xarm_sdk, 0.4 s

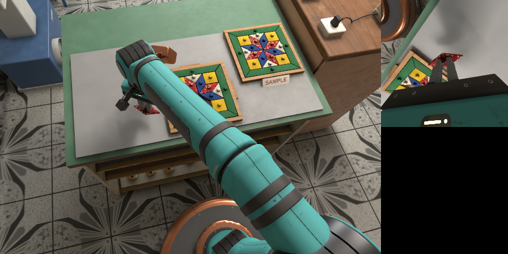R 562 207 89, 0 1 -100, 53 85 1, 12. Base. Camera 147 191 815, 39 -14 -91, -22 -97 5
arm.set_servo_cartesian([561.7, 206.8, 88.7, 179.4, -0.3, 148.1])
arm.set_gripper_position(95)
base.move(0.0, 0.0, 0.0)

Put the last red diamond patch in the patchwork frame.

arm.set_servo_cartesian([566.1, 70.1, 87.7, 180.0, 0.2, 122.5])
arm.set_gripper_position(3)
base.move(0.1, 0.1, 0.0)
